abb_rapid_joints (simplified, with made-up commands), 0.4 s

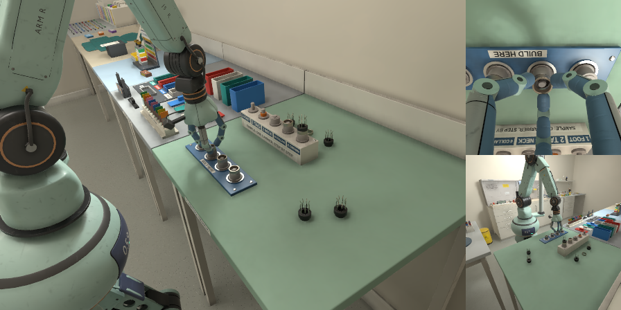R joints -32 18 131 -13 18 -34, 314 207 46, 9 6 -99, 22 97 8, 23, tips 0 -21 145, 16 9 145, -16 10 145. Torso joints 277. Base. Camera 259 -559 497, 13 83 -54, 97 -22 -11
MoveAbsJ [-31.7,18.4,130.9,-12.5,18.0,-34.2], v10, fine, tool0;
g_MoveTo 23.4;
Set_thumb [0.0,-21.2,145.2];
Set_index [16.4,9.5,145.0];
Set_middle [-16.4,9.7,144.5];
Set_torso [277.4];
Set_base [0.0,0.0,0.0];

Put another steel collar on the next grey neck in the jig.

MoveAbsJ [-30.2,21.7,124.3,-3.2,28.3,-44.2], v100, fine, tool0;
g_MoveTo 8.3;
Set_thumb [0.0,-17.7,144.0];
Set_index [10.4,6.5,142.0];
Set_middle [-12.6,7.5,142.7];
